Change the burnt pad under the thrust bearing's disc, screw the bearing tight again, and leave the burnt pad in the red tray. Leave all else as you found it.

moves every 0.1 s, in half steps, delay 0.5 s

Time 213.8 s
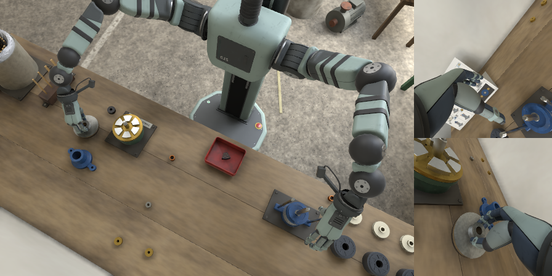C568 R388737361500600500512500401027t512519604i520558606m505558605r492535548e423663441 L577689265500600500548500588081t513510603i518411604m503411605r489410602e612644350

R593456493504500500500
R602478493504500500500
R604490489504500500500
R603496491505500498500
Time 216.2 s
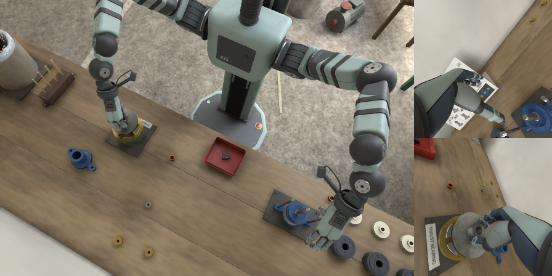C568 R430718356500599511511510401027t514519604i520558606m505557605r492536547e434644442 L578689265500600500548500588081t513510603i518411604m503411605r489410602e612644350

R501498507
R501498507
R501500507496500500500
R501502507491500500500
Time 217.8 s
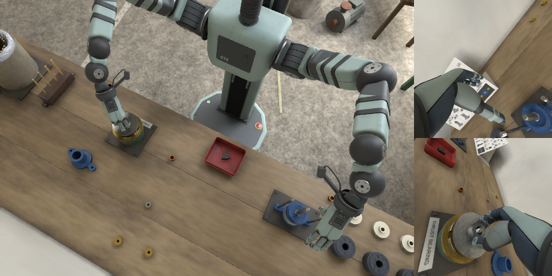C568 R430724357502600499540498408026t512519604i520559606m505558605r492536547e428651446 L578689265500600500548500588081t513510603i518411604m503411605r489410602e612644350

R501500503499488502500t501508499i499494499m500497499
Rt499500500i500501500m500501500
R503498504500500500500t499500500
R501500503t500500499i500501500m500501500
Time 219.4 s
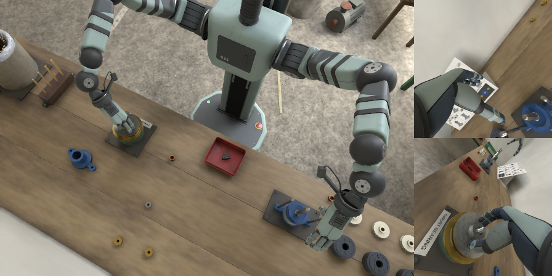C568 R430726357502600499570498429047t512510604i520569605m505569605r492534552e429652438 L578689265500600500548500588081t513510603i518411604m503411605r489410602e612644350

R501480503
R500462504t500502500i500498500m501498500e503494508
R491450513500508500500t500503500
R479448528500518500500t501510499i499495500m500495499r500500499
R469464540500526500500t500502500i500499500m500499500r500500501
R461488547502532501500t500499500
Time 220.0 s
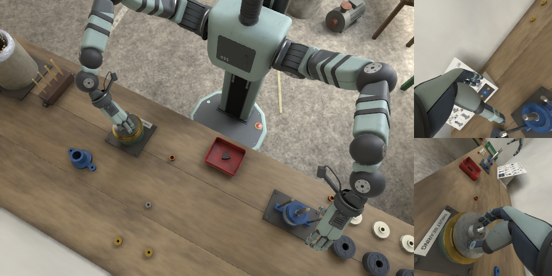C568 R430726357502600499570498429047t513509604i520569605m505569605r492534555e429652438 L578689265500600500548500588081t513510603i518411604m503411605r489410602e612644350

R456500552502536501500i500501500
R456500552501538503500
R457498550499536502500
R457500550500536500500
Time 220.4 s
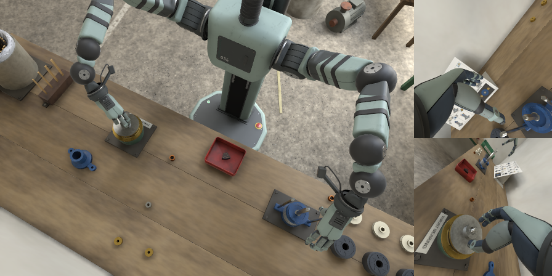C568 R428717359502600499566498425041t513513604i520567605m506567605r492534555e430650443 L578689265500600500548500588081t513510603i518411604m503411605r489410602e612644350

R457510550502536501500
R458522548502534501500
R468546538502528501500
R478566527500520500500
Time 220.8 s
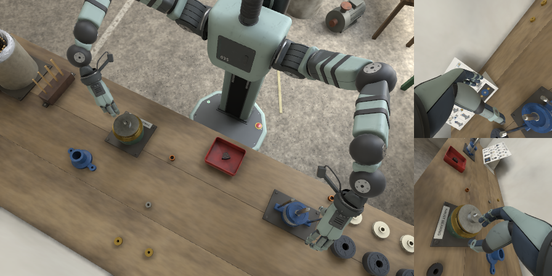C568 R420716369501600499545499411042t513512604i520567605m505567605r492533556e429650456 L578689265500600500548500588081t513510603i518411604m503411605r489410602e612644350

R489566513
R497550505
R501526503
hold
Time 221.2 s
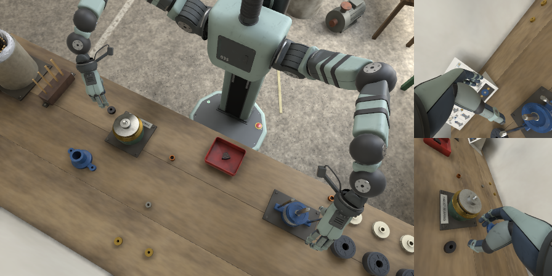C568 R411718379500600500521499402042t513512604i520567605m505567605r492534556e429654467 L578689265500600500548500588081t513510603i518411604m503411605r489410602e612644350

hold
hold
R502516501e494512495
R504536500e490520493
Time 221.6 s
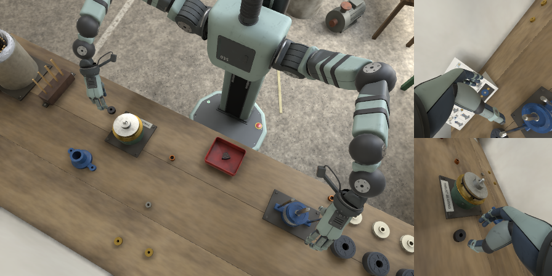C568 R407731383500600500512500401042t513512604i520567605m505567605r492534556e426660469 L577689265500600500548500588081t513510603i518411604m503411605r489410602e612644350

R506556501500502500500e487524489
R504562500t500502500i500498500m500498500e487524487
R504554502i500499500m500499500e488522487
R504538502t500507500i500497500m500497500r500500499
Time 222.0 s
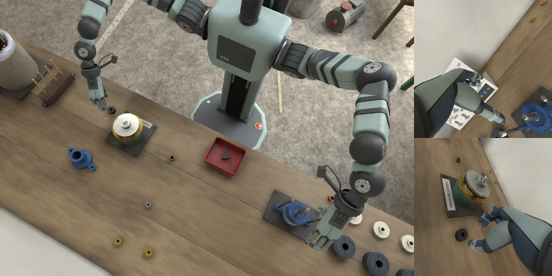C568 R408732383500600500512500401042t513512604i520567605m505567605r492534556e426660469 L578689265500600500548500588081t513510603i518411604m503411605r489410602e612644350

R502520501t500502500m500498500
R501506503t500504500i500497500m500497500
Rt500499500i500499500m500499500
Rt499500500i500499500m500498500
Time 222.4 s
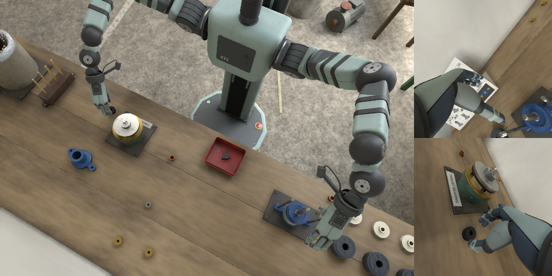C568 R408744383500600500511500401041t513513604i520566605m505566605r492534556e423666467 L578689265500600500548500588081t513510603i518411604m503411605r489410602e612644350

Rt500503500i500496500m500495500r500500501
Rt500504500i500495500m500495500
Rt500504500i500495500m500495500
Rt500504500i500495500m500495500
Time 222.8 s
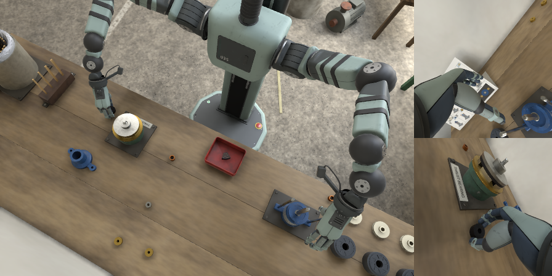C568 R409748383500600500511500401034t513516604i520563605m505563605r492534555e422667467 L578689265500600500548500588081t513510603i518411604m503411605r489410602e612644350

Rt500499500i500495500m500495500
Rt500503499i500499499m500498499r500500499
Rt501510498i500497499m500497498r500500498
Rt501517496i499496498m500496497r500500497
Rt501515497i499495499m500495498
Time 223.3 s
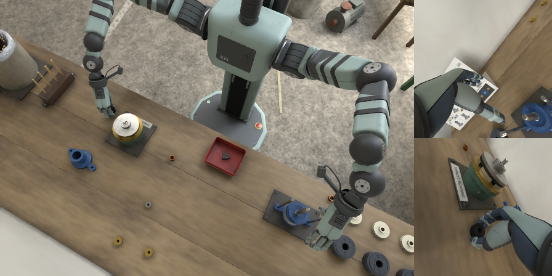C568 R409748383500600500511500401026t513519605i520558606m505557606r492534556e422667467 L578689265500600500548500588081t513510603i518411604m503411605r489410602e612644350

R502496501i499493499m500493498r500500498
R502486501i499492498r500500498
R501474503r500500498
R503468504r500500498
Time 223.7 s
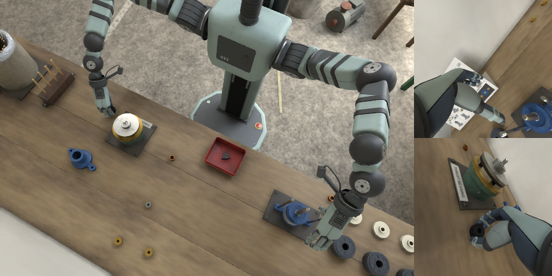C568 R409748383500600500511500401024t513520604i520557605m505556605r492534555e422667467 L578689265500600500548500588081t513510603i518411604m503411605r489410602e612644350

R503470504
R502480501t501514496r500500498
hold
hold
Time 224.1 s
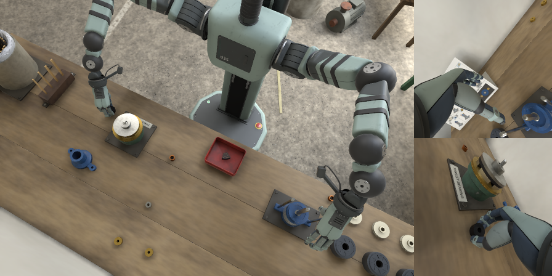C568 R408747383500600500511500401023t513521604i520557605m506556605r492534552e422667467 L577689265500600500548500588081t513510603i518411604m503411605r489410602e612644350

R501498503m499494498r500501498
hold
R503494504
R504480502
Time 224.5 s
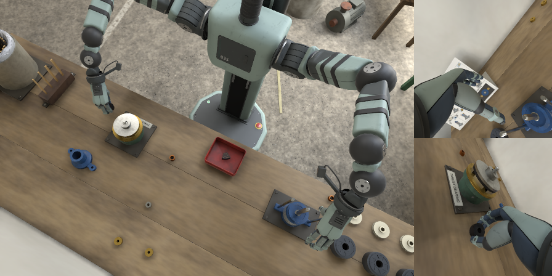C568 R409742383500600500511500401023t513521604i520557605m506556605r492534549e424665468 L578689265500600500548500588081t513510603i518411604m503411605r489410602e612644350

R502460501502498501500r499501500
R506430496502494501500
R513410491502486501500
R526404475504468502500
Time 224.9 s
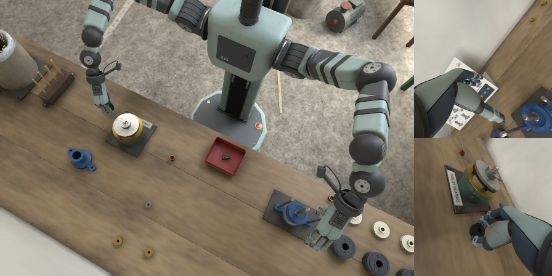C568 R408742383500600500511500401023t513521604i520557605m505556605r492535547e424665468 L578689265500600500548500588081t513510603i518411604m503411605r489410602e612644350

R537416462505450503500
R547442450507436504500
R550470445506430505500
R553488444506426505500
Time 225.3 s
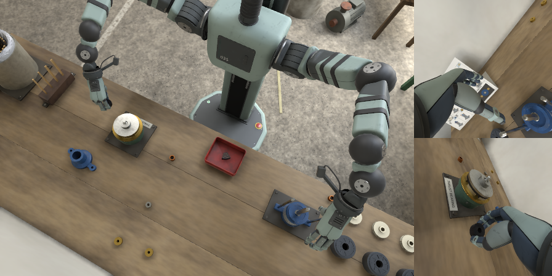C568 R409732382500600500514500401023t513521604i520557605m505556605r491535547e425661469 L577689265500600500548500588081t513510603i518411604m503411605r489410602e612644350

R552496445504428504500
R551498447504430506500
R549500451502434505500
R538506463500450504500
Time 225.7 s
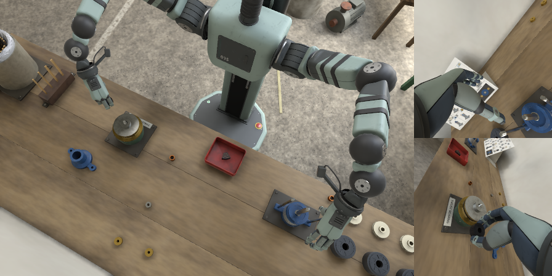C568 R418716372496600504556506417023t513521604i520557605m505556605r491535547e431647452 L578689265500600500548500588081t513510603i518411604m503411605r489410602e612644350

R521514479501470503500
R508510493499486502500
hold
hold
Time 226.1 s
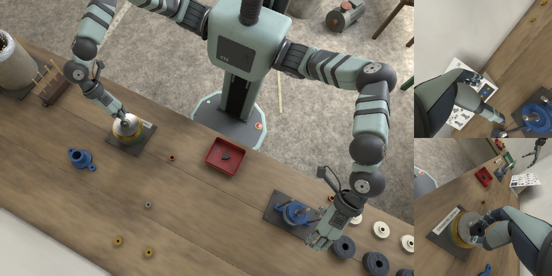C568 R427716361490599504586511450023t513521604i520557605m505556605r491535547e435644436 L578689265500600500548500588081t513510603i518411604m503411605r489410602e612644350

hold
hold
R501502503503500504500
R501506503504500506500
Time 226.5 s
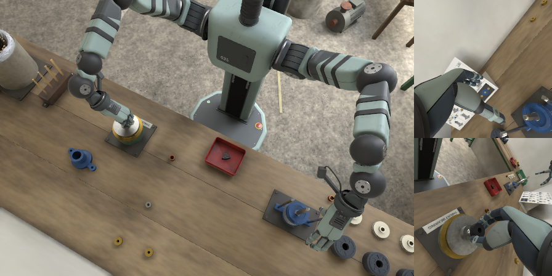C568 R431718356488599502594512469023t513521604i520557605m505556605r491535547e439645425 L578689265500600500548500588081t513510603i518411604m503411605r489410602e612644350

R502508501503500508500
R502506501
R501504503501500503500
R498502504
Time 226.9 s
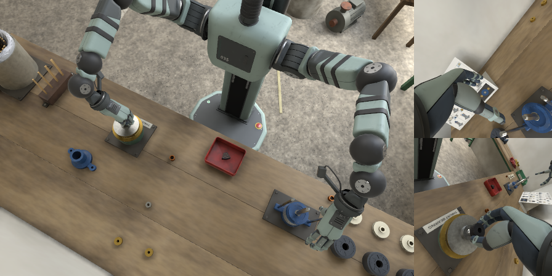C568 R431718356487599503594513469023t513521604i520557605m505556605r491535547e439645425 L578689265500600500548500588081t513510603i518411604m503411605r489410602e612644350

R497500505
R496500504
R496500504497502492500
R496504504495502484500
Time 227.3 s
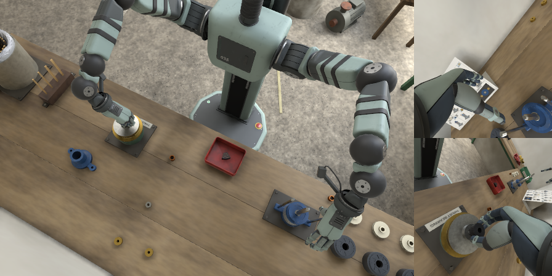C568 R431719356483599504594517469023t513521604i520557605m505556605r491535547e440644424 L578689265500600500548500588081t513510603i518411604m503411605r489410602e612644350

R494504504493500479500
R494504504493500479500
R496504503495500484500
R498504504496500491500
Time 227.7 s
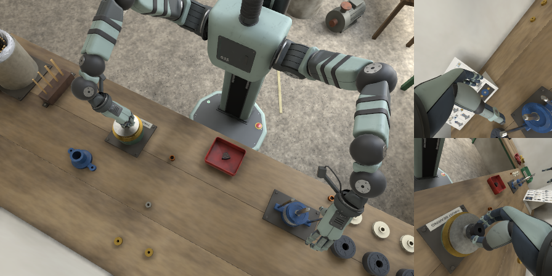C568 R431720356484599504594517469023t513522604i520558605m505556605r491535547e440644423 L578689265500600500548500588081t513510603i518411604m503411605r489410602e612644350

R498502504497500496500
Rt500512497r500501499
hold
hold
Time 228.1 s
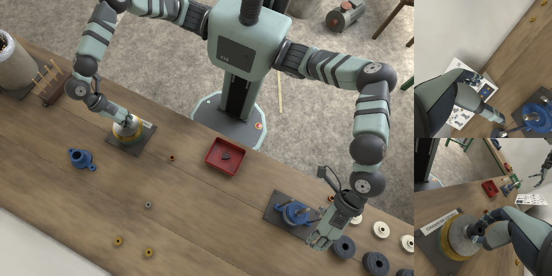C568 R430721357498600500595502468023t513522604i520558605m505556605r491535547e435650426 L578689265500600500548500588081t513510603i518411604m503411605r489410602e612644350

R501498503502516501500t501519494i499488497m500490496
R503498504504536502500t501524492i498486496m500488495
R502498505502568501500i498486496m500487495e479502559
R502498505500594500500t503523492m500488495
R500498504500608500500t504521493i499489497m500490496
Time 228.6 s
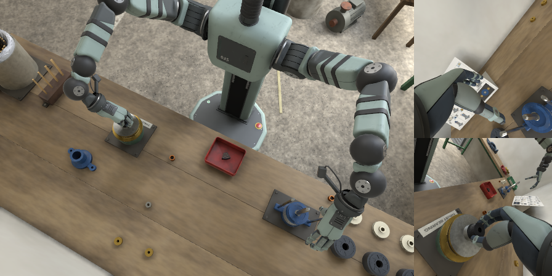C568 R430721357501600499595499468023t513522604i520558605m505556605r491536547e433652427 L578689265500600500548500588081t513510603i518411604m503411605r489410602e612644350

R501498503500610500500t505516496i499491498m500492497
R501498503500608500500t504512497i499493499m500493498
R501498503500610500500t504509498i498494499m500495499e508484511
R504498502501610498500t503507499i498495499m500496499
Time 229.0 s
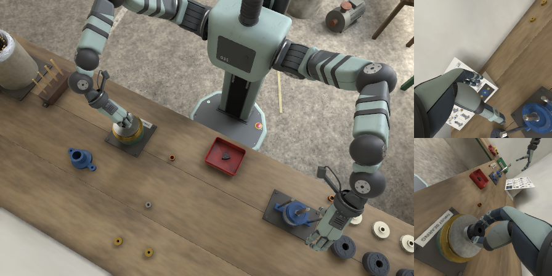C568 R430722357500600500578500437021t510522604i520556605m505556605r491536547e431651433 L578689265500600500548500588081t513510603i518411604m503411605r489410602e612644350

R504500502501610498500t503505499i499496499r500500501
R504502502500610500500t502505499m500497499r500499502
R504502502500606500500t502503499i500498499m500498499
R504502500500588500500t500501500i500499500m500499500r500500499
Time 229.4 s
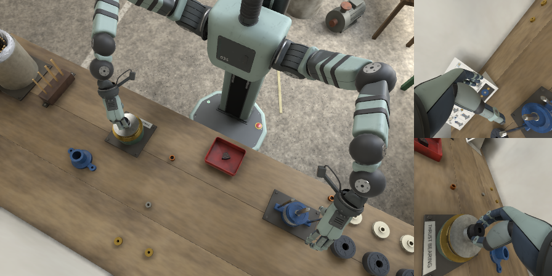C568 R430722357500600500511500401022t511521604i521557606m506556605r491536547e429651448 L578689265500600500548500588081t513510603i518411604m503411605r489410602e612644350

R503502499500562500500t500501500i499500500m500501500
R502500501500520500500t501500500i500501500
R501500503502478501500t501500500m500501500
R498500504503434499500t501500500i500502500m500501500
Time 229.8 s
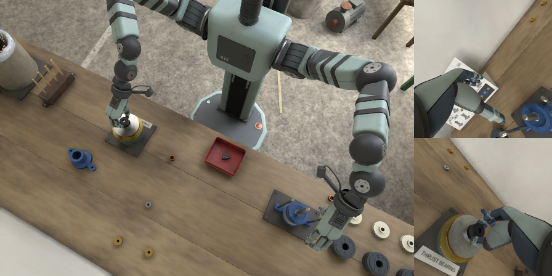C568 R430721357500600500437500423024t512520604i520557606m506556606r491536548e436642439 L578689265500600500548500588081t513510603i518411604m503411605r489410602e612644350

R498498504500402500500t500498500i500504500m500503500e428544591
R498498504500388500500t501494500i500506500m500507499r500499503
R498498504499384502500t501496500r500499504
R500498500499382502500m500503500r500499504
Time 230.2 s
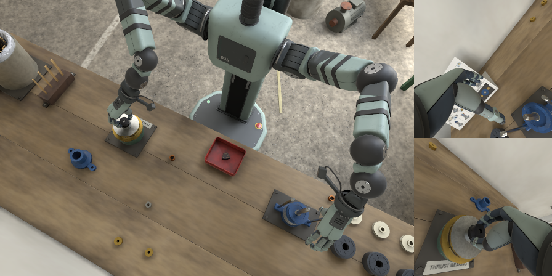C568 R431721357500600500415499447027t511518605i520558606m506558606r491536547e445638427 L578689264500600500548500588081t513510603i518411604m503411605r489410602e612644350

R502498501499384502500r500499505
R502500501500384500500
R501498503500384500500r501499504
R501500503500384500500
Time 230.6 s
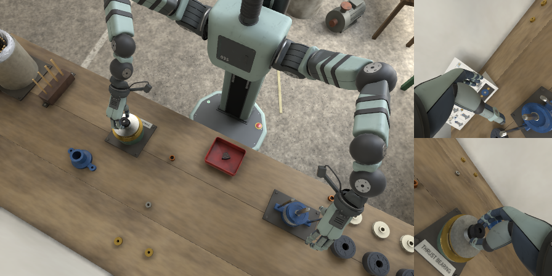C568 R431721357500600501469501405035t512515605i520563606m506563605r491535548e433645443 L578688265500600500548500588081t513510603i518411604m503411605r489410602e612644350

R503500504500384500500
R503500504500384500500
R503500504500384500500
R503500504500386500500
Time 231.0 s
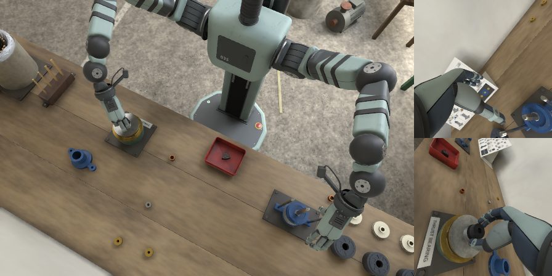C568 R430721357500600501559501419038t512514604i520565606m506565606r491534554e429651442 L578689265500600500548500588081t513510603i518411604m503411605r489410602e612644350

R503500504500386500500t500502500i500498500m500498500
R502500505500386500500t500505500i500494500m500494500
R502500505500390500500t500505500e556524428
R502500505500410500500t500505500i500494500m500494500
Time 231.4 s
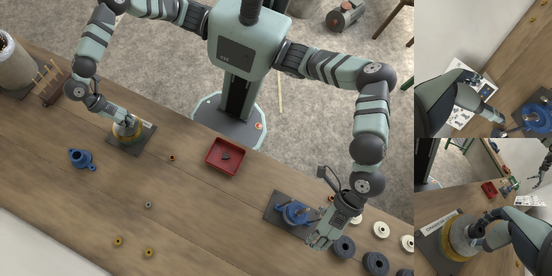C568 R430721357500600500599500490038t512514605i520565606m506565606r492534555e436652420 L578689265500600500548500588081t513510603i518411604m503411605r489410602e612644350

R503500504500438500500t500504500m500499500
R498500504500482500500t501506499i499496499m499496499
R498500504500524500500t502525492i498487496m499487495r500500498
R498500504500568500500t503532486i498483494m499484492
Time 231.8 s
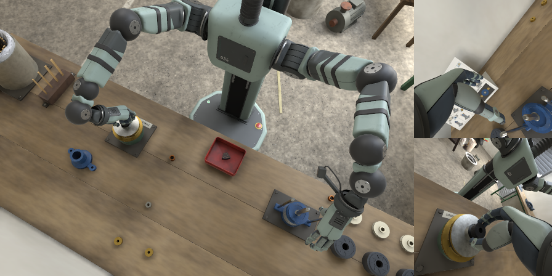C568 R430721357500600500581500559031t512517605i520561606m506561606r492534555e444656406 L578689265500600500548500588081t513510603i518411604m503411605r489410602e612644350

R498498504500598500500t504528489i498485495m500486494r500500497
R500498504500612500500i498484495
R500496504498616499500r500500498
R500496504498616499500t505524491i498486496m499488496r500500498
